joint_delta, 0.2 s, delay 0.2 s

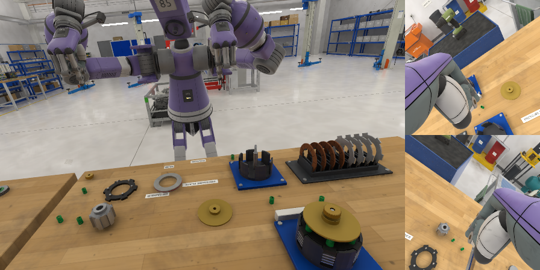R joints 111 56 -52 99 -109 99 -145, 528 -283 377, 0 0 -100, 100 0 0, 0, tips 21 44 80, 18 47 124, 6 44 74, -10 40 66. L joints 106 29 -48 101 55 -111 52, 539 104 356, 0 0 -100, -100 0 0, 0, tips 21 -44 80, 18 -48 125, 6 -44 75, -10 -40 66. Torso joints 469. Base. Camera 1113 14 440, -91 4 -41, 8 99 -9

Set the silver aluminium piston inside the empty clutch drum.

R502497499501499502502500t500501500i500501501m500500500r500500500 L499503502501501501499500t500500500i500500500m500500500r500500500 B498481492
